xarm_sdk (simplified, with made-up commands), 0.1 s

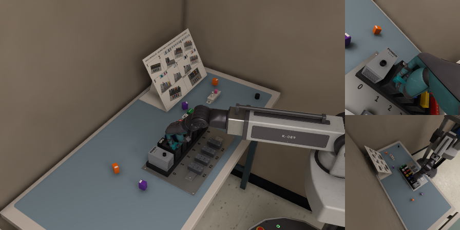R 673 -24 106, -3 -5 -100, 96 -27 -2, 7, tips 15 36 121, 24 59 122, 5 57 123, -8 28 65, -17 31 57. Base. Camera 448 968 1142, 18 -74 -65, -97 -24 1
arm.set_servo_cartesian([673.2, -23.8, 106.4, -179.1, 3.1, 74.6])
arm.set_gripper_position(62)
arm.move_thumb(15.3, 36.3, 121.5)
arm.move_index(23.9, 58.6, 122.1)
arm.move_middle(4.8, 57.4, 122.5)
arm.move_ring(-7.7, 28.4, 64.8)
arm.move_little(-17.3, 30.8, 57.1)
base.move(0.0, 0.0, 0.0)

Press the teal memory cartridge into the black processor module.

arm.set_servo_cartesian([672.8, -24.0, 106.4, -179.1, 3.1, 74.6])
arm.set_gripper_position(63)
arm.move_thumb(15.3, 35.3, 121.4)
arm.move_index(23.9, 59.6, 122.1)
arm.move_middle(4.8, 58.4, 122.5)
arm.move_ring(-7.8, 28.5, 66.6)
arm.move_little(-17.0, 30.8, 58.7)
base.move(-0.1, 0.0, 0.0)
